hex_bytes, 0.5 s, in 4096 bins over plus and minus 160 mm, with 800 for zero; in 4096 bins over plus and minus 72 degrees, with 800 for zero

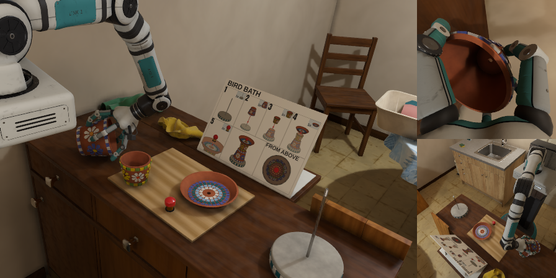R -328 691 1179, -81 58 -11, -54 -66 52, 125, tips 0 -96 141, 54 -14 147, 29 44 146, -36 52 146, -96 -28 139. Base. Camera 1591, 4 50 87, 100 -8 0

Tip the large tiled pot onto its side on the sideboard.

7FB7F48098008008004DC800800800800800800800800800800800800800800800800800800
